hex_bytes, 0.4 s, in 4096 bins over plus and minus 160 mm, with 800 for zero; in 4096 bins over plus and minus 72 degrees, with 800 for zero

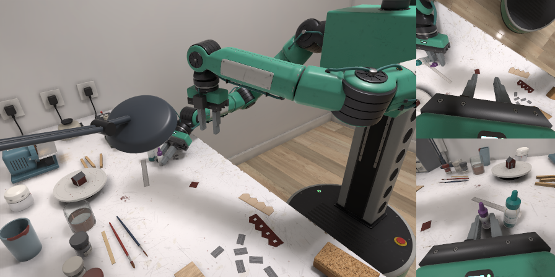R -204 538 781, -53 44 -73, -81 -1 58, 20. L -20 373 695, 0 100 0, 80 0 -59, 38. Camera 560, -3 51 86, 100 7 0

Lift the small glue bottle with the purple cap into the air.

8DF7E678E8097F67F2EC18008098027FE802A39A81
